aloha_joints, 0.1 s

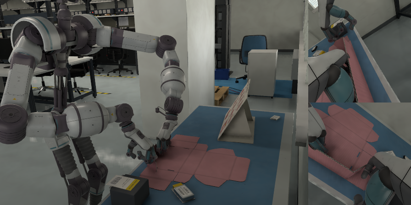R joints 49 50 -68 115 32 -73 62, 535 -167 52, -23 -1 -97, 97 4 -23, 30, tips 24 24 134, 24 93 136, 8 54 93. L joints 88 35 -120 94 102 -25 -43, 565 48 4, -1 6 -100, -4 100 6, 29, tips 24 -23 134, 25 -91 134, 9 -54 93. Torso joints 548. Base. Camera 1150 -1190 714, -43 85 -30, 90 44 -6
[1.544, 0.612, -2.101, 1.640, 1.777, -0.428, -0.748, 0.25, 0.024, -0.023, 0.134, 0.025, -0.091, 0.134, 0.009, -0.054, 0.093, 0.857, 0.873, -1.191, 2.011, 0.556, -1.276, 1.085, 0.25, 0.024, 0.024, 0.134, 0.024, 0.093, 0.136, 0.008, 0.054, 0.093, 0.548, 0.000, 0.000, 0.000]

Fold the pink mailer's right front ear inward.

[1.547, 0.605, -2.111, 1.636, 1.764, -0.427, -0.736, 0.26, 0.024, -0.023, 0.135, 0.024, -0.094, 0.137, 0.009, -0.054, 0.094, 0.841, 0.825, -1.208, 2.016, 0.401, -1.259, 1.152, 0.24, 0.024, 0.025, 0.134, 0.024, 0.092, 0.136, 0.009, 0.054, 0.093, 0.547, 0.000, 0.000, 0.000]
